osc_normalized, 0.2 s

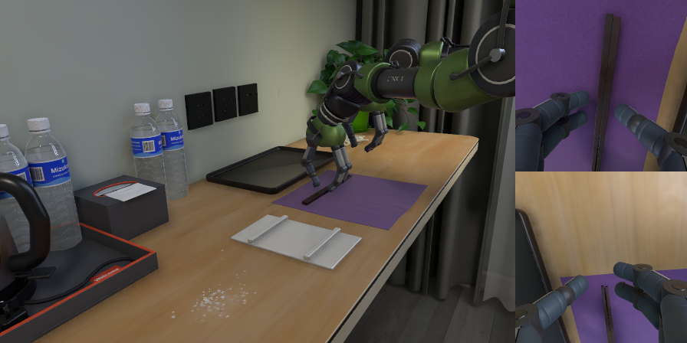R 482 -173 828, 10 0 -99, -99 5 -10, 26, tips 0 -22 145, 12 21 147, -12 21 147. L 491 17 778, 0 0 -100, 100 -1 0, 26, tips 0 22 146, 12 -20 147, -12 -20 147. Base. Camera 96 793 1077, 58 -76 -30, -80 -59 -4

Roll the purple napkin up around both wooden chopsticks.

[0.107, 0.047, -0.058, -0.002, 0.073, 0.020, 0.59, 0.000, 0.000, 0.000, 0.000, 0.000, 0.000, 0.000, 0.000, 0.000, 0.016, 0.057, 0.040, 0.000, 0.000, 0.000, 0.57, 0.000, 0.000, 0.000, 0.000, 0.000, 0.000, 0.000, 0.000, 0.000, 0.000, 0.000, 0.000]
